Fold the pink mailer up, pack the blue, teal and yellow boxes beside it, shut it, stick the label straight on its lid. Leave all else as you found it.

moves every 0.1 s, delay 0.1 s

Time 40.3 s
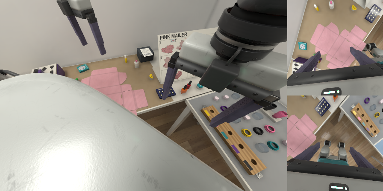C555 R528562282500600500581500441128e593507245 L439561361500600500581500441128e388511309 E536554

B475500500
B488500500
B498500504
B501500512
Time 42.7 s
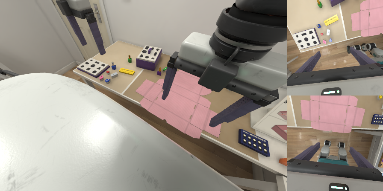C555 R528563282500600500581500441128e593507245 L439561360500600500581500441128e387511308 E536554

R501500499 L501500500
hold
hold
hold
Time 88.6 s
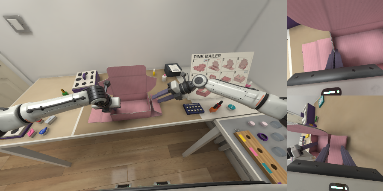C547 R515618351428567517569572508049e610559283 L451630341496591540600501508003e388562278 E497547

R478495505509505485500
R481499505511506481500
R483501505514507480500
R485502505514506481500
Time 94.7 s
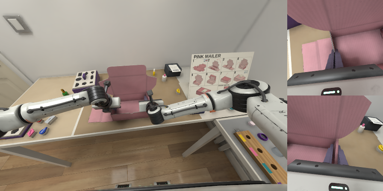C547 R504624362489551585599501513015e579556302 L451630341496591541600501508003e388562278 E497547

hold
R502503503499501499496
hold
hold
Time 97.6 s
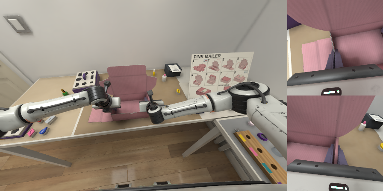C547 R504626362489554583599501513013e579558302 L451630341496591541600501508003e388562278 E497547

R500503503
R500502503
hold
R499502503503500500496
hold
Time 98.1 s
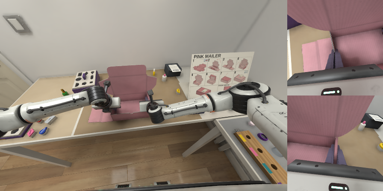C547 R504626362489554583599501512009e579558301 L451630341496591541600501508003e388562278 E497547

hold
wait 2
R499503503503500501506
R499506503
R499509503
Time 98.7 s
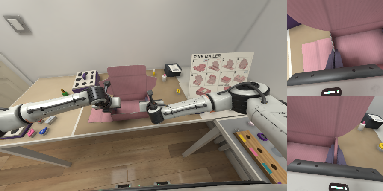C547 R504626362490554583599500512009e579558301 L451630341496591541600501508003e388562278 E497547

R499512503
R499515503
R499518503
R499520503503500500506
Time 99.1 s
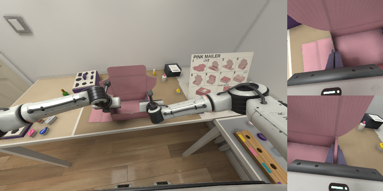C547 R504627362490554584599500512010e579559302 L451630341496591541600501508003e388562278 E497547

R499521503
R499522503
hold
hold
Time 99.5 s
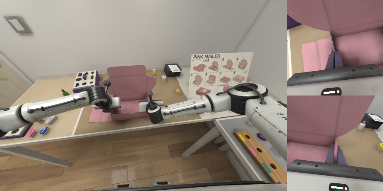C547 R504627363490555583599500512010e578559302 L451630342496591541600501508003e388562278 E497547

hold
hold
L500519498498502500522
hold
hold
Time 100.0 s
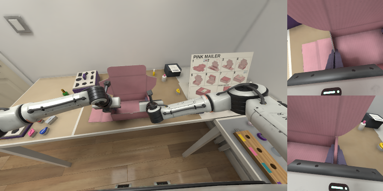C547 R504627362490555583599500512009e578559302 L451630342496591541600500508003e388562278 E497547

hold
L508517498497502499500
L508506494496501499500
L508490489496500498500
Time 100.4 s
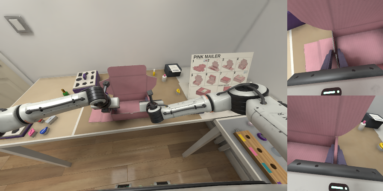C547 R504627362490555583599500512009e579559302 L449630342495591541600502508022e387562278 E497547

L505469486497499499500
L497455488496498499475e493477502
L482464494490498499500
L465478503485499498500
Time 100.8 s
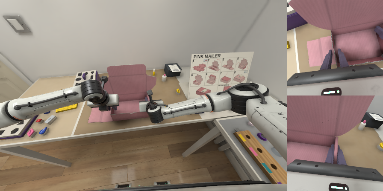C547 R504627362490555583599500512009e579559301 L451618335496593537600501509025e386557278 E497547

L454492508483499498500
L449502509485499499500
L447512505490500502500
L447519499496500504500
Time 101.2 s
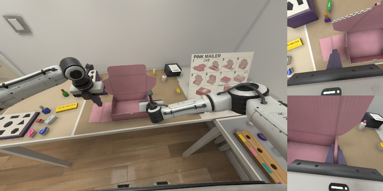C547 R504627362490556583599500512009e579559301 L432612336498599516599501511000e380551274 E497547

L452527497499500504500
L460532498500500504500
L476533499e494504490
L491529501
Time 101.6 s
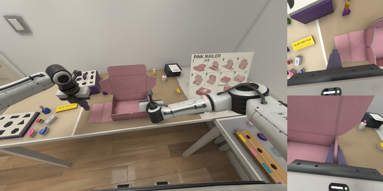C547 R504627362490556583599500512009e579559301 L412622335493599512599506510000e374553266 E497547

L499522503
L501516502
L504509503
L507505503
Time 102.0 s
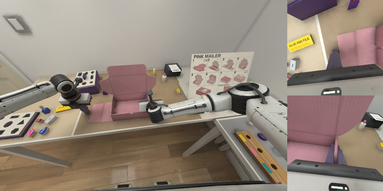C547 R504627362490556583599500512009e579558301 L410631335492599513599507510000e374555265 E497547

L510505503
L512505503
L510505503
hold
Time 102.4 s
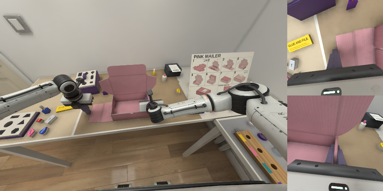C547 R504627362490556583599500512009e579558302 L412631335491599513599508511000e375555266 E497547

hold
L507501503500500496500
L508496504500501493500
L511489504501501489500
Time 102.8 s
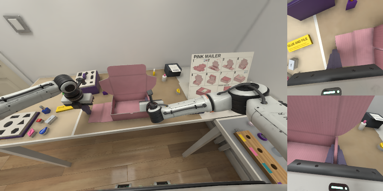C547 R504627362490556583599500512009e579558301 L412631335491599512599507511000e375555266 E497547

L515485505502501487500
L520483505502502486500
L525484506502502486500
L529493506502501483500
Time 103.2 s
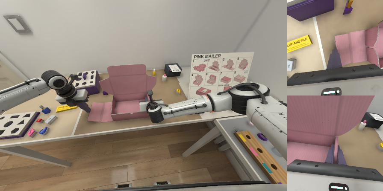C547 R504627362490556583599500512009e579558302 L414624335506599514599493511000e372553262 E497547

L531503506502501479500
L531515505502501476500
L523518505502500477540
L518503506503499477540
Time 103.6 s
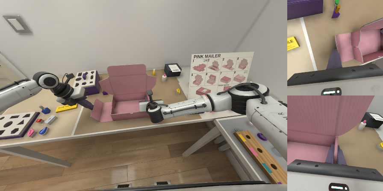C547 R504627362490556583599500512009e579558301 L424623336532593517594466509000e370555258 E497547

L517490508505498476540
L520489510507498474540
L513498510507497477538
R499519503 L504501509505497486500
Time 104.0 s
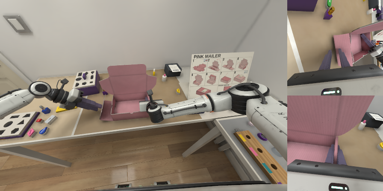C547 R504627362490556583599500512009e579558302 L430622338562575524576435507039e368559252 E497547

hold
hold
hold
L511501507501498495500e501502500
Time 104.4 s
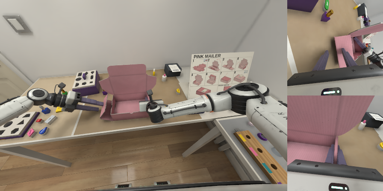C547 R504627362490556582599500512009e579558301 L431621339570565528567426506057e368562249 E497547

L521499510503497490500e503507500
L524498510503497493500
L524497509501497500500
L523494508501497505500
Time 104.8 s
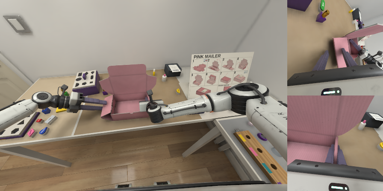C547 R504627362491556582599500511009e579559301 L439620342575557534559420505057e370564250 E497547

L520491508501497507494
L518492507501496511500
L517494508502495515487
L515496508504495517500
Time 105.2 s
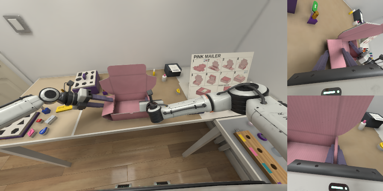C547 R504627362491556582599500511009e579559301 L447616344566565538568427507052e369561253 E497547

L511498508505495517490
L507500507505495516490
L504502506504496516500
L502504506504496516500
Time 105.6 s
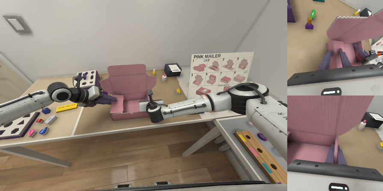C547 R504627362491556582599500511009e579559301 L452615346545576547583446508036e371558259 E497547

L501505505504497515500
L500505504502498509500
hold
L500504503
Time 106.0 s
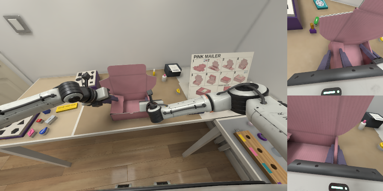C547 R504627362491556582599500511009e579559301 L452615347526580553592463510036e375558265 E497547

hold
L500505503500500502503
L500509507504499510500e509503511
L500514511509497518500e519508521
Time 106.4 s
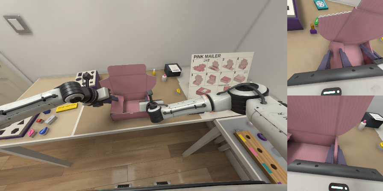C547 R504627362491556582599500511009e579559302 L452615347523580555594466510036e376559266 E497547

L500518516513496521500
L498519518516496521490
L495519517518497518500
L493517515519498514490
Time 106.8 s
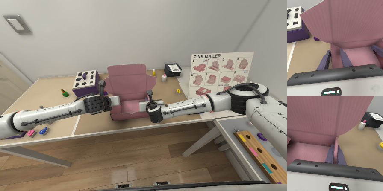C547 R504627362491556582599500511009e579559301 L453620353498570572599493510039e385564274 E497547

L492512509515499509500
L492507503510500504500
L493506502505500501478
L493507502
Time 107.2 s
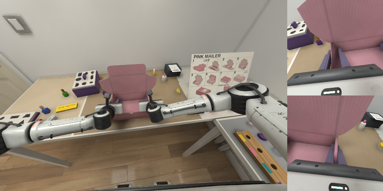C547 R504627362490556582599500512009e578558301 L451623355491552585599501511030e388572273 E497547

L493507502
hold
hold
hold
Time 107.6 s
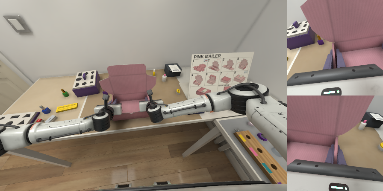C547 R504627362490556582599500512009e579558302 L449624355490552585599500511012e387572271 E497547

hold
hold
hold
L500505503498500501490
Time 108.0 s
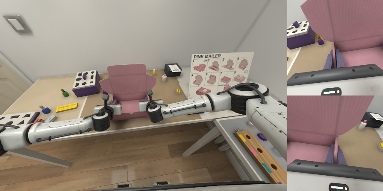C547 R504627362490556582599500512009e579558301 L449624355490552585599500511011e387572271 E497547

hold
hold
hold
L501505503499501500504
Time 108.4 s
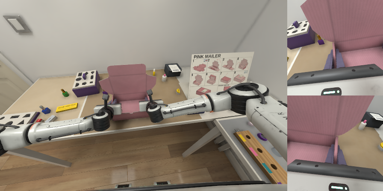C547 R504627362490556582599500512009e579558301 L449624355490552585599501511009e387572271 E497547

hold
hold
hold
hold
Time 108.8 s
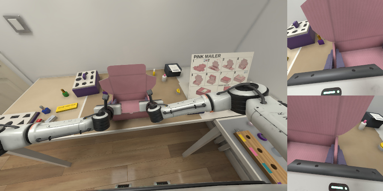C547 R504627362490556582599500512009e579558302 L449624355490552585599501511009e387572271 E497547

hold
L501505503499501500506
L501507503
L501510503
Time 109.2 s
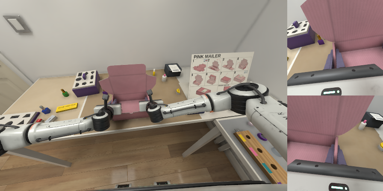C547 R504627362490556582599500512009e579558302 L449624355490552585599501511009e387572271 E497547

L501513503
L501516502
L501518502
L501521502
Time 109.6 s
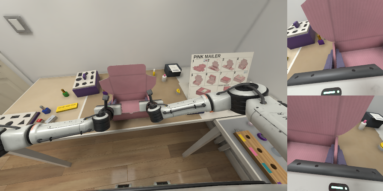C547 R504628363490556582599500512009e578559302 L448625355490551585599500512009e387573271 E497547

L501523502
L502525502
L502525502
L501523502500501501500
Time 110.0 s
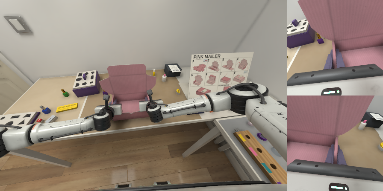C547 R504628363490556582599500512009e578559302 L448626355490554584599501512010e388573272 E497547

L501522502
L501523502
L501523503
L501524503
